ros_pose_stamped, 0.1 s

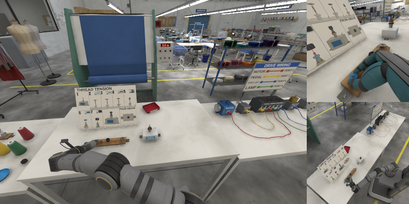R 571 312 28, 77 2 -64, 2 -100 0, 6, tips 13 26 104, 13 51 105, 5 37 55. Base. Camera 22 128 636, 76 -30 -57, -37 -93 0
pose: {position: {x: 0.5713, y: 0.3121, z: 0.0276}, orientation: {x: -0.905, y: -0.011, z: -0.426, w: 0.006}}
gripper: {position: 0.0056}
thumb: {thumb_x: 0.0129, thumb_y: 0.0259, thumb_z: 0.1042}
index: {index_x: 0.0129, index_y: 0.0515, index_z: 0.1054}
middle: {middle_x: 0.0052, middle_y: 0.0368, middle_z: 0.0549}
base: {forward: 0.0000, left: 0.0000, turn_left: 0.000}

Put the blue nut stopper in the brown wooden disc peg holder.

pose: {position: {x: 0.5713, y: 0.3122, z: 0.0275}, orientation: {x: -0.905, y: -0.011, z: -0.426, w: 0.006}}
gripper: {position: 0.0000}
thumb: {thumb_x: 0.0129, thumb_y: 0.0294, thumb_z: 0.1037}
index: {index_x: 0.0134, index_y: 0.0480, index_z: 0.1050}
middle: {middle_x: 0.0051, middle_y: 0.0368, middle_z: 0.0555}
base: {forward: 0.0000, left: -0.0002, turn_left: 0.000}
